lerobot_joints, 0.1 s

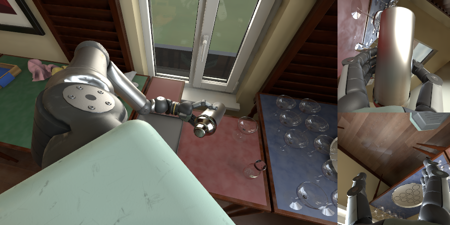R joints -11 122 0 102 -70 28 21, 426 -540 1081, 0 0 -100, 0 100 0, 126, tips 0 -75 145, 23 74 147, 0 74 147, -23 74 147. L joints 55 70 -121 96 53 35 -89, 488 255 924, 57 -82 2, 28 21 93, 69, tips 0 45 145, 23 -41 147, 0 -42 146, -23 -42 146. Torso joints 766. Base. Head 52 53. Camera 103 59 1484, 37 47 -80, 79 -62 0
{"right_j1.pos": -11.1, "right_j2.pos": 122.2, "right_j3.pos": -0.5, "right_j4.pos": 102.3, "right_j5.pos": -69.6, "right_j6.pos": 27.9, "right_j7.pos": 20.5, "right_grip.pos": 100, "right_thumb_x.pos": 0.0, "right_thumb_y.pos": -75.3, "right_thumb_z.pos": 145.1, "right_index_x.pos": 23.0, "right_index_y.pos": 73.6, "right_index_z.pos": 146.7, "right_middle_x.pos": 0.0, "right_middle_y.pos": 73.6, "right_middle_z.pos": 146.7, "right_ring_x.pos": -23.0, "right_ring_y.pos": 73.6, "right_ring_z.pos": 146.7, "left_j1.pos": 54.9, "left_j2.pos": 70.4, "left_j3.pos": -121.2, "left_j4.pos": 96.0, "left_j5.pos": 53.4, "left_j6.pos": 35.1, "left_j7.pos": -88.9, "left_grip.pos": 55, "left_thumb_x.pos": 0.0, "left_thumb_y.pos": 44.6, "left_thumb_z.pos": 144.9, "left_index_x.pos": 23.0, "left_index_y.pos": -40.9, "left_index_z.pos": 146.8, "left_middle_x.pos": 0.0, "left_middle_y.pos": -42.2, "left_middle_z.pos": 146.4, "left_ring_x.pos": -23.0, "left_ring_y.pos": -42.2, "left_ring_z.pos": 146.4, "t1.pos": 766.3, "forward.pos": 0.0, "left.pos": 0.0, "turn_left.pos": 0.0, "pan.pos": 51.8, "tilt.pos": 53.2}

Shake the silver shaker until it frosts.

{"right_j1.pos": -11.5, "right_j2.pos": 122.2, "right_j3.pos": -0.3, "right_j4.pos": 102.2, "right_j5.pos": -69.5, "right_j6.pos": 27.9, "right_j7.pos": 20.6, "right_grip.pos": 100, "right_thumb_x.pos": 0.0, "right_thumb_y.pos": -75.3, "right_thumb_z.pos": 145.1, "right_index_x.pos": 23.0, "right_index_y.pos": 73.6, "right_index_z.pos": 146.8, "right_middle_x.pos": 0.0, "right_middle_y.pos": 73.6, "right_middle_z.pos": 146.8, "right_ring_x.pos": -23.0, "right_ring_y.pos": 73.6, "right_ring_z.pos": 146.8, "left_j1.pos": 55.6, "left_j2.pos": 68.8, "left_j3.pos": -118.5, "left_j4.pos": 91.0, "left_j5.pos": 50.5, "left_j6.pos": 31.7, "left_j7.pos": -89.2, "left_grip.pos": 43, "left_thumb_x.pos": 0.0, "left_thumb_y.pos": 17.3, "left_thumb_z.pos": 140.1, "left_index_x.pos": 23.0, "left_index_y.pos": -23.9, "left_index_z.pos": 144.7, "left_middle_x.pos": 0.0, "left_middle_y.pos": -26.1, "left_middle_z.pos": 144.6, "left_ring_x.pos": -23.0, "left_ring_y.pos": -26.5, "left_ring_z.pos": 144.6, "t1.pos": 766.5, "forward.pos": -0.3, "left.pos": -0.1, "turn_left.pos": -0.1, "pan.pos": 51.8, "tilt.pos": 53.2}
